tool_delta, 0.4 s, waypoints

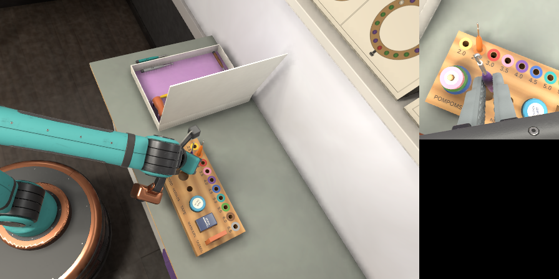R 87 798 361, 39 84 38, 85 -17 -49, 11. Camera 1743, 16 87 47, 98 -18 0

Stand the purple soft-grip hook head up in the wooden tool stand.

R489576557507518519489
